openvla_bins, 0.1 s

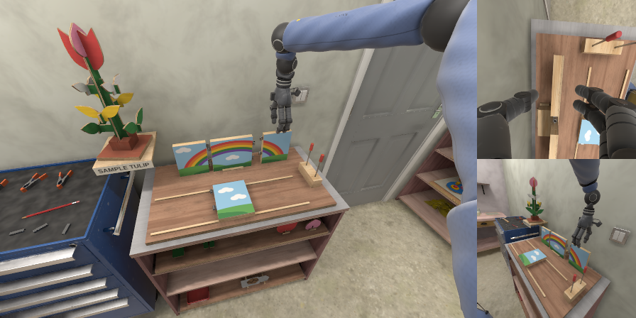R 182 -160 912, 0 78 63, 23 61 -76, 65, tips 0 -45 176, 15 43 178, -15 43 178. Base. Head -9 39. Camera 687, 0 -78 -63

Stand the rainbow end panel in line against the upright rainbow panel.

128 132 131 128 128 128 74 128 131 128 128 125 128 128 125 128 128 128 128 128 128
